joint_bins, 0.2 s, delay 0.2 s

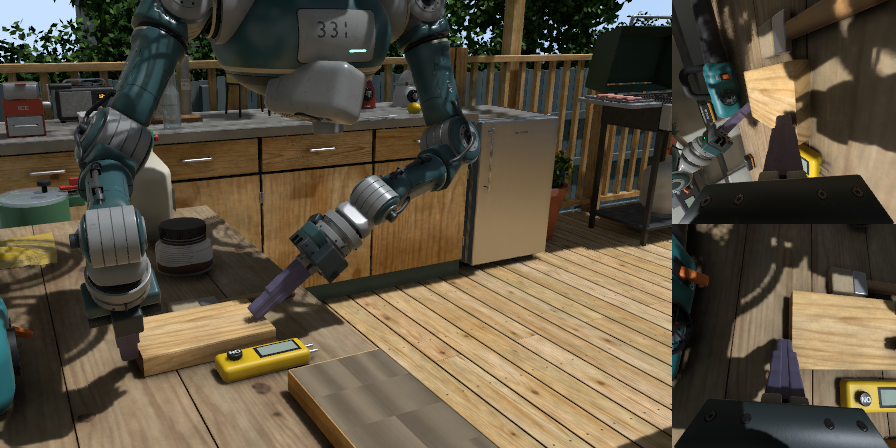R joints 23 32 -12 60 37 -114 -6, 213 -339 29, -53 9 -84, 4 100 9, 0. L joints 22 11 -74 86 57 -36 50, 200 -157 46, -3 -79 -61, -1 61 -79, 0. Torso joints 737. Camera 1005 -446 431, -85 43 -29, 45 89 1

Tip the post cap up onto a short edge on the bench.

125 128 130 136 129 124 134 1 128 127 128 125 129 129 126 0 128
